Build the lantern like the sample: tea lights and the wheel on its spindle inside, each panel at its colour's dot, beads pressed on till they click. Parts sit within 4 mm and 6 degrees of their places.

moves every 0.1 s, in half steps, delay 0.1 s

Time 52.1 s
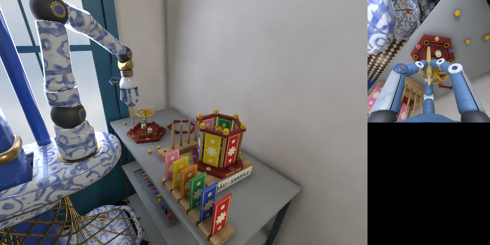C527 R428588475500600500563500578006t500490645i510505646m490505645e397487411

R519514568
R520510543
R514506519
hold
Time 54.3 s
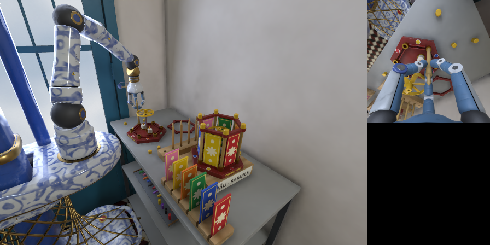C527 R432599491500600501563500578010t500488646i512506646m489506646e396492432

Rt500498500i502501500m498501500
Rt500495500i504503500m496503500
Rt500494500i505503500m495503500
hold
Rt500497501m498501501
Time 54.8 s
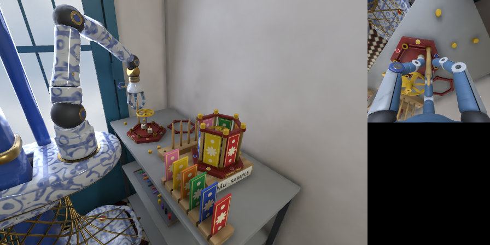C527 R432599491500600501563500578018t500483646i515509646m485509646e396492432

R500496500
R502474499
R502448499
R502424496
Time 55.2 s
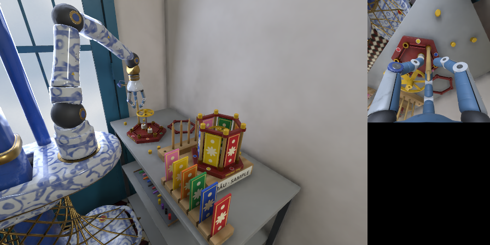C527 R432595491500600501563499578024t500480647i517510646m483510647e396491430

R508410491500502500500
R531420472498506501500
R554444449498508501500
R569470436500510500500
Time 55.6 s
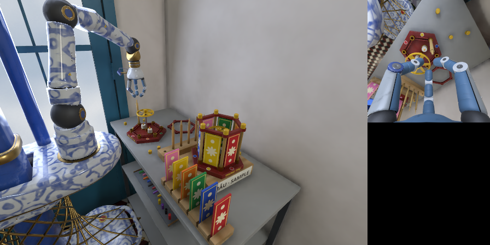C527 R435579488500600501564500577024t500480647i517510646m483510647e397488421

R574488425499510498500
R574500422497510500500
R576504421497510500500
R574508419499510498500
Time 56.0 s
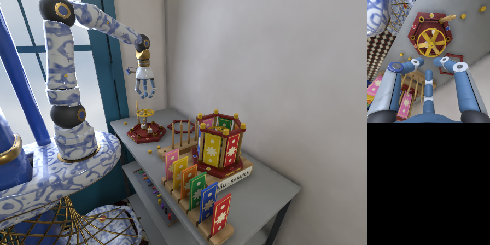C527 R453575470499600501570500571024t500480647i517510646m483510647e400487414

R572510419500510500500
R569512418500508500500
R569516418499508498500
R569518418499508498500
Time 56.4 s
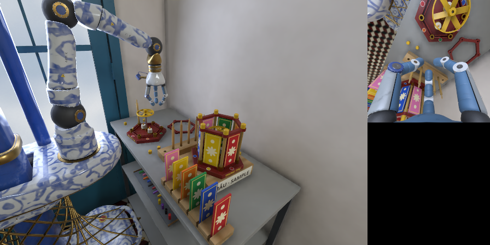C527 R469578452499600501575500566024t500480647i517510646m483510647e403487412

R567520420499506498500e524510529
R564522419499506498500
R558524427
R544524445499504498500
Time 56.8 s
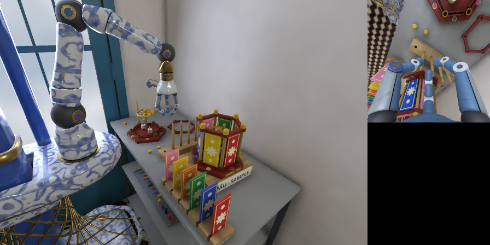C527 R484582434500600501578499562024t500480647i517510646m483510647e408489418

R528518467
R512508483
R504502495
hold
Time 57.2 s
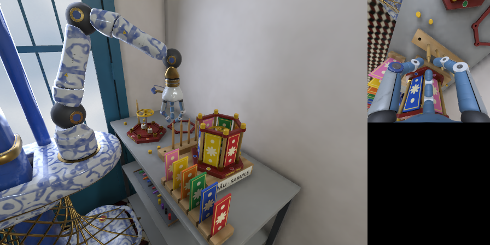C527 R489586427500600501579499561024t500480647i517510646m483510647e414491421

hold
hold
R500518500
R500538500
